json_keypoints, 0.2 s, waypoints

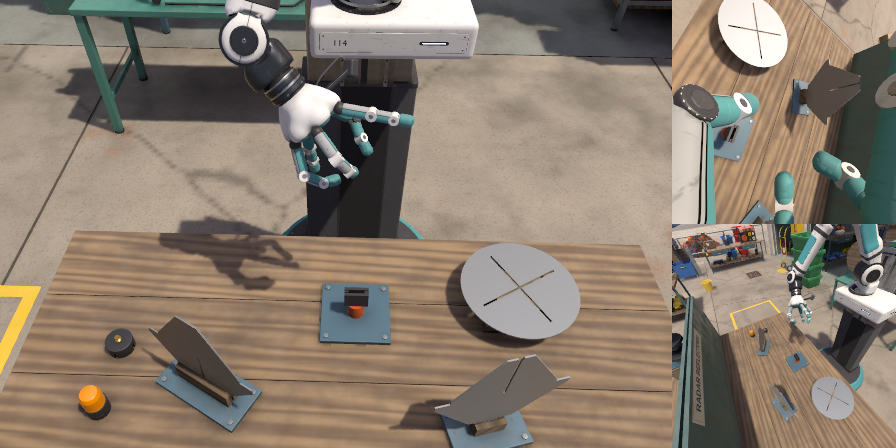R 492 -30 374, 28 64 -71, 90 -43 -3, 61, tips 0 -47 146, 113 -37 129, 20 28 136, -20 28 136, -113 -37 129. Base. Camera 1166 -58 976, -67 0 -74, -1 100 1
{"arm": {"points": [457.8, -107.1, 459.3, 455.3, -12.6, 374.9, 528.6, -47.5, 372.8], "thumb": [0.0, -47.4, 146.3], "index": [113.0, -36.8, 129.0], "middle": [20.0, 27.7, 136.5], "ring": [-20.1, 27.7, 136.4], "little": [-113.0, -36.8, 129.0]}, "base": [0.0, 0.0, 0.000]}

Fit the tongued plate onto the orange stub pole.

{"arm": {"points": [506.9, -69.9, 461.5, 502.4, 16.1, 372.2, 561.7, -5.5, 370.7], "thumb": [0.0, -36.4, 137.3], "index": [113.0, -36.9, 129.3], "middle": [14.0, 19.7, 132.4], "ring": [-14.1, 19.7, 132.4], "little": [-113.0, -36.9, 129.3]}}
